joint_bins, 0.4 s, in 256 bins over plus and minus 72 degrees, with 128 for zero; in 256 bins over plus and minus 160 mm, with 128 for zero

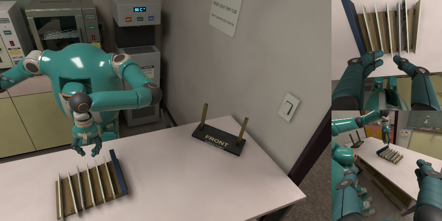R joints -1 56 52 132 128 -79 63, 277 -283 322, 41 86 -31, 91 -42 3, 126, tips 0 -75 146, 12 74 147, -12 74 147. L joints 84 54 -54 93 -90 101 -19, 497 176 184, 5 -4 -100, 27 -96 5, 21, tips 0 23 146, 12 -15 146, -12 -15 146. Torso joints 486. Base. Camera 1062 475 842, -80 0 -61, -3 100 4

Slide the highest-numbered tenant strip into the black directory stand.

128 128 128 128 128 128 128 255 128 128 128 128 128 128 128 128 128 124 119 115 110 119 127 130 15 128 125 127 128 129 127 128 129 127 128 128 128 128
